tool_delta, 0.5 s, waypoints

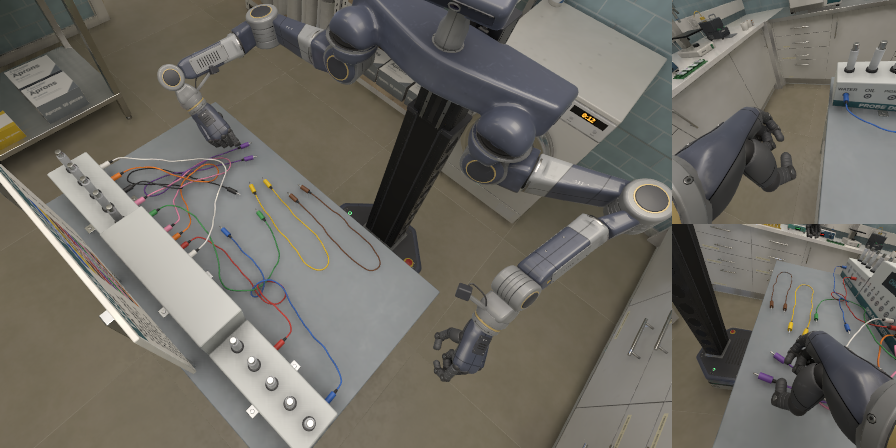R -220 925 778, 35 91 23, 55 0 -83, 13, tips 17 27 107, 17 67 108, 7 44 74, -10 40 66, -21 39 60. L 302 852 139, -42 91 6, 13 0 99, 10, tips 17 -29 106, 18 -64 108, 7 -44 74, -10 -40 66, -21 -39 60. Base. Camera 982, 9 88 47, 100 -10 0

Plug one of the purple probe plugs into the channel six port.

R496503565500500500501t500499500i500500500m500500500r500500500l500500500 L500500500t499500500i500499500m500500500r500500500l500500500 B500500500
